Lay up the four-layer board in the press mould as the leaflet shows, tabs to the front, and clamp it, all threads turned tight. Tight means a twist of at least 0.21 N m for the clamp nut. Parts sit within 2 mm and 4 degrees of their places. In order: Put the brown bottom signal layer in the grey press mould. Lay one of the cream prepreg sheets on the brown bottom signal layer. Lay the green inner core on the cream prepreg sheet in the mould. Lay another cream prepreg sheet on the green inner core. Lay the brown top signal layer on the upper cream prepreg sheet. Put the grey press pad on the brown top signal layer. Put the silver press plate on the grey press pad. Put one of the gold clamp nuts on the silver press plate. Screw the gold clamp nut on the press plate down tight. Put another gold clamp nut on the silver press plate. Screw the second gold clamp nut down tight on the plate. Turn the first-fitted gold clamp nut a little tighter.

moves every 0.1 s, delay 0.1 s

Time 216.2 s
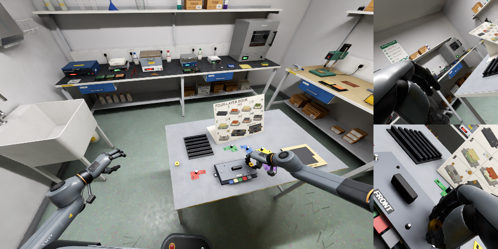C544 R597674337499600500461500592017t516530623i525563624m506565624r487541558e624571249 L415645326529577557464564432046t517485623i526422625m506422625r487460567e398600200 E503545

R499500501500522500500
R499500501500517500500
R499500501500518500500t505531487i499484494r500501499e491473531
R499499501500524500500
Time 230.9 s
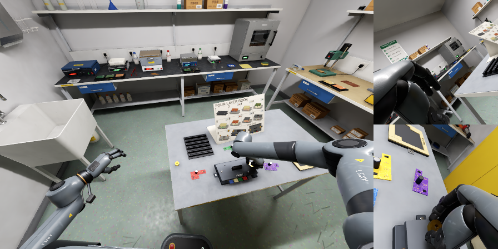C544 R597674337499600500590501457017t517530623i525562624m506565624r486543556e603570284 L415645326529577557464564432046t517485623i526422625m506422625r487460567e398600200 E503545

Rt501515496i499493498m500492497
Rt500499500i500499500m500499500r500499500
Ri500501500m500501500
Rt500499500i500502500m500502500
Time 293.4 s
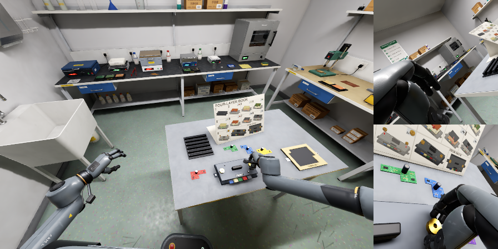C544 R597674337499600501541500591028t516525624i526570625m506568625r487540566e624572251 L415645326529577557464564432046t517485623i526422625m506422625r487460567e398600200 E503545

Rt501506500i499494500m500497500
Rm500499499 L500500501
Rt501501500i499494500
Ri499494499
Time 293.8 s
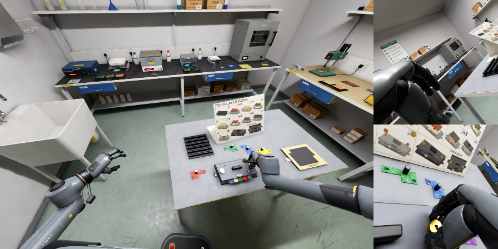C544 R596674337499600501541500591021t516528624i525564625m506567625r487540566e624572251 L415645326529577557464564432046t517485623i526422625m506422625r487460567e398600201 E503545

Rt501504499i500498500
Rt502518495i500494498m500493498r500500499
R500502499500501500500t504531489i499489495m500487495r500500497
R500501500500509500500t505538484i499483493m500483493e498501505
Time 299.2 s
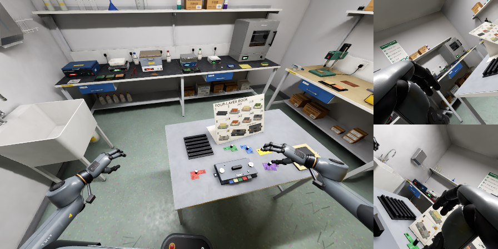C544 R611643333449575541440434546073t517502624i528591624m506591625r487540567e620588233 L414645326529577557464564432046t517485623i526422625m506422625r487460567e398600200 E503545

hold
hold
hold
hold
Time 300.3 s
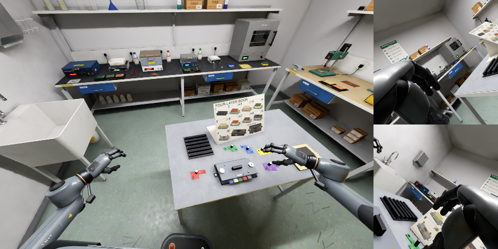C544 R611643333448576540440434546073t517502624i528591624m506591625r487540567e620588233 L415645326529577557464564432046t517485623i526422625m506422625r487460567e398600200 E503545

done
